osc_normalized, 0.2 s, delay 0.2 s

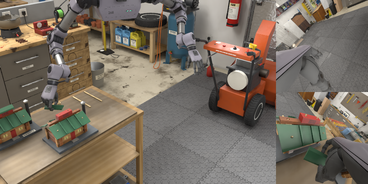R 351 -519 867, 0 0 -100, 83 -55 0, 23, tips 15 20 108, 23 71 109, 5 45 63, -12 42 57, -28 40 52. L 302 443 931, 0 0 -100, -100 0 0, 96, tips 15 12 123, 26 -105 124, 5 -106 125, -16 -106 122, -40 -102 103. Base. Camera 1825 -535 1755, -82 30 -49, 35 94 -1

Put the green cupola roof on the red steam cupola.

[0.170, 0.056, 0.125, -0.001, 0.001, 0.216, 0.84, 0.000, 0.000, 0.000, 0.000, 0.000, 0.000, 0.000, 0.000, 0.000, 0.000, 0.000, 0.000, 0.000, 0.000, 0.000, 0.000, 0.000, 0.000, 0.000, 0.000, 0.000, -1.00, 0.000, 0.000, 0.000, 0.000, 0.000, 0.000, 0.000, 0.000, 0.000, 0.000, 0.000, 0.000, 0.000, 0.000, 0.000, 0.000, 0.000, 0.000]
